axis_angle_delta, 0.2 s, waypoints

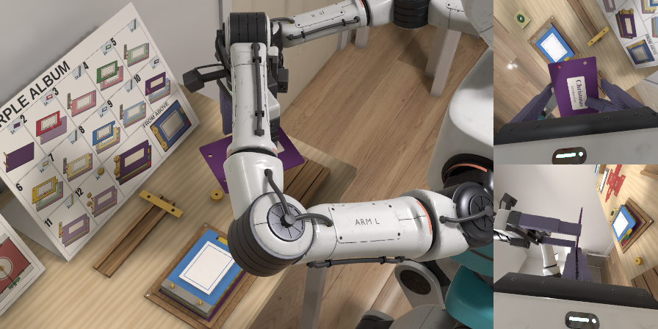R 414 211 1024, -55 84 0, 0 0 -100, 3. L 406 265 1033, 0 0 -100, 89 -45 0, 124. Base. Camera -36 867 1915, 37 -51 -77, -80 -59 0

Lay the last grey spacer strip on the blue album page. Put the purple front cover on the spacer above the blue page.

right position: 0.0 0.0 0.0; rotation: -0.06 0.31 0.95 0.1; gripper: 0.0
left position: 0.0 0.0 0.0; rotation: 0.81 0.59 0.00 0.5; gripper: 10.1
base: 0.0 0.0 0.0
